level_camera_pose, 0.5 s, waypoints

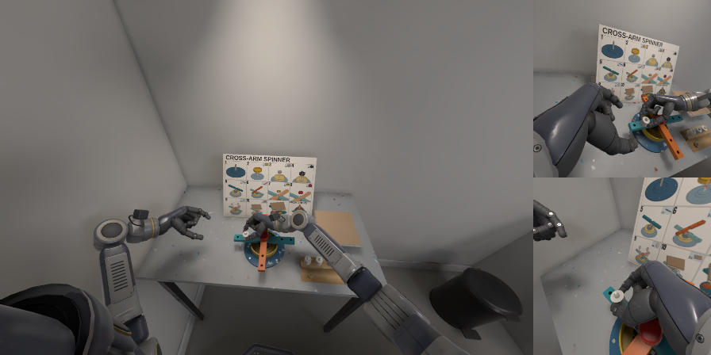R -76 624 383, -68 66 -33, -43 0 90, 9, tips 17 29 124, 15 63 125, 7 45 62, -10 43 55, -22 41 51. L -213 517 348, 81 59 -5, -7 0 -100, 41, tips 15 -8 125, 15 -85 126, 6 -43 74, -10 -41 66, -21 -39 60. Base. Camera 709, 0 65 76, 100 0 0
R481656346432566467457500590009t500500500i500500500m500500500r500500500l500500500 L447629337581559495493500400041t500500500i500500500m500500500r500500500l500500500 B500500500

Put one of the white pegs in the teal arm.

R481656345432566467456501590016t502495500i501503500 L447629337580559495493500400041
